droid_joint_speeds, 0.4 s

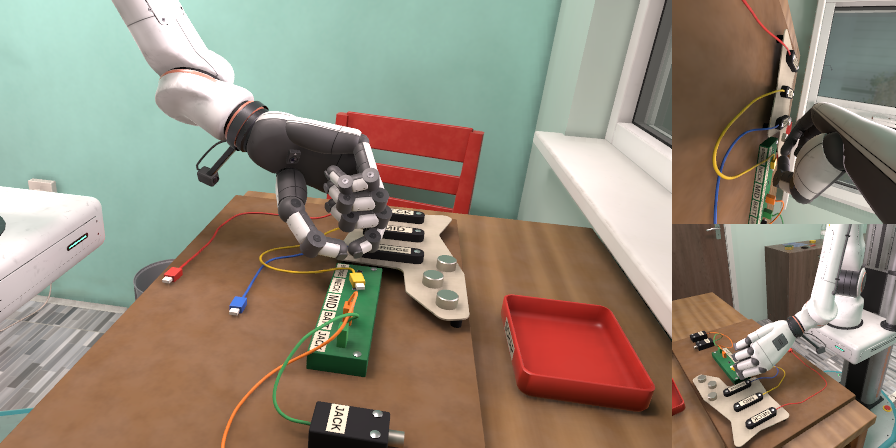R joints -27 10 143 -136 53 71, 571 51 821, 45 -70 -55, 84 55 0, 0, tips 24 54 154, 26 77 156, 9 62 105, -14 57 94, -30 56 85. Torso joints 397. Base. Camera 621 -515 1106, -12 91 -40, 99 15 6

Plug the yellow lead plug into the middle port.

[0.03, 0.12, -0.18, 0.29, 0.08, -0.17, 0.95, 0.000, -0.007, 0.000, 0.000, 0.008, 0.000, 0.000, 0.000, 0.000, 0.000, 0.000, 0.000, 0.000, 0.000, 0.000, 0.000, 0.000, 0.000, 0.000]
